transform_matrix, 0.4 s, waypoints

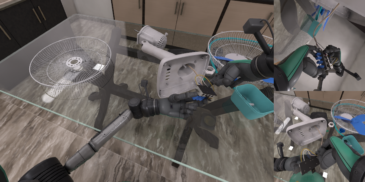R 475 -151 190, -18 55 -82, 92 -20 -34, 0, tips 21 44 80, 17 49 125, 6 44 74, -10 40 66, -22 39 60. L 430 -115 182, -11 -64 76, -32 74 58, 47, tips 13 -18 124, 27 -89 125, 4 -70 123, -10 -43 56, -22 -41 51. Camera 128 16 542, 62 14 -77, 20 -98 -2
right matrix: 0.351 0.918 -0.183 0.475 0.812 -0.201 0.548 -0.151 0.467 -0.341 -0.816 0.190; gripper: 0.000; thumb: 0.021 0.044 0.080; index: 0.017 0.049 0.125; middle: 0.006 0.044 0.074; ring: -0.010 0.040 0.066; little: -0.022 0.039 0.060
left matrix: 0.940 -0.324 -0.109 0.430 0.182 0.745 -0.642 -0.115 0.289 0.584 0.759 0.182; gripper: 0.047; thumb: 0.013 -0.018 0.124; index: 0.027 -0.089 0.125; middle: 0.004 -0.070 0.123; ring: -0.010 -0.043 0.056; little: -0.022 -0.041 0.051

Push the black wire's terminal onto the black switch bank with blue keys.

right matrix: 0.361 0.918 -0.163 0.464 0.794 -0.210 0.571 -0.141 0.490 -0.336 -0.805 0.171; index: 0.014 0.062 0.127; middle: 0.006 0.044 0.075; ring: -0.010 0.040 0.067
left matrix: 0.931 -0.335 -0.142 0.430 0.181 0.763 -0.621 -0.120 0.316 0.552 0.771 0.195; gripper: 0.032; thumb: 0.018 -0.054 0.112; index: 0.021 -0.057 0.120; middle: 0.006 -0.062 0.120
